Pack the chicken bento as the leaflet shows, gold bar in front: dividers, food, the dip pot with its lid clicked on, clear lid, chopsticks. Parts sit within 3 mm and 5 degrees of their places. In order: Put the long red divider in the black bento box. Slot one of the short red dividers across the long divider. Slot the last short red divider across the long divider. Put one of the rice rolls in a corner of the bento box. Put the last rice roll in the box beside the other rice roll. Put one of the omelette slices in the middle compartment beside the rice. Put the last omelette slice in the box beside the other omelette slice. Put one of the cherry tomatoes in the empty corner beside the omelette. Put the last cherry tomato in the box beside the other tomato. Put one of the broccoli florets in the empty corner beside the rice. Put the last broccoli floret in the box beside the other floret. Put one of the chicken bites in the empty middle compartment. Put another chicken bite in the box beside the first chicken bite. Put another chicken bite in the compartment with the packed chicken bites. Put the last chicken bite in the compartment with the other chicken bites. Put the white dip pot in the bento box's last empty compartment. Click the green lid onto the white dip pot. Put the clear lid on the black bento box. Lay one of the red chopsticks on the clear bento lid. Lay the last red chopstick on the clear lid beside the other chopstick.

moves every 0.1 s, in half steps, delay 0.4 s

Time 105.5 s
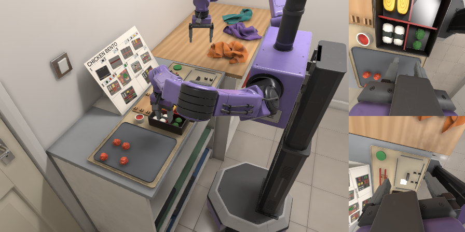C544 R527664560500600500600500493094e609587565 L478692440500600501590500457044e508604369

L392522395e496538483
L395530400e491532496
L404536406e484530504
L420540422
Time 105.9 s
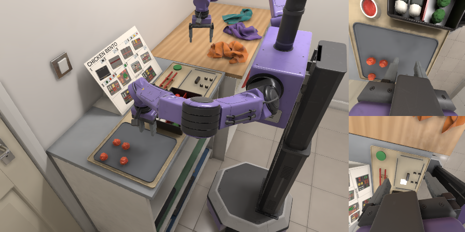C544 R528663560499600500600501493094e609587565 L461694424500600501590500457044e510611361

L439538439
L462528462
L480516481500498502500
L494506492
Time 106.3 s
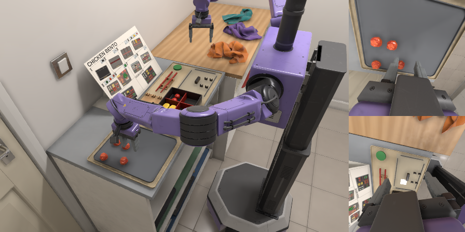C544 R528664560500600500600500493094e609587565 L445698408501600501590500457044e509617359

hold
hold
hold
L500508500
